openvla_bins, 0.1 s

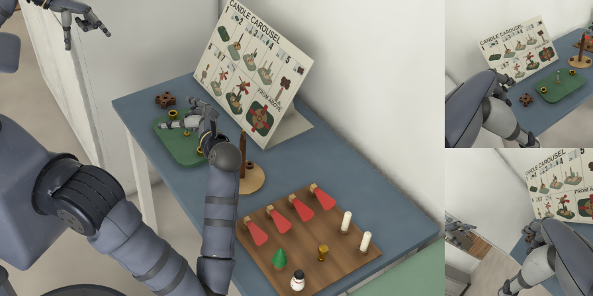R -112 -88 1259, -86 -19 48, 49 -59 64, 72, tips 15 -12 123, 15 105 124, 6 43 74, -10 40 66, -21 39 60. L -380 -307 1449, 28 87 40, -93 34 -9, 72, tips 15 12 123, 15 -105 124, 6 -44 74, -10 -40 66, -21 -39 60. Base. Camera 1838, -1 -71 -71

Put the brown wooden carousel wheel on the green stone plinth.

133 129 129 126 131 125 149 128 134 128 128 122 128 128 128 128 128 128 128 128 128 128 128 128 128 128 128 128 191 128 128 128 128 128 128 128 128 128 128 128 128 128 128 128 128 128 128
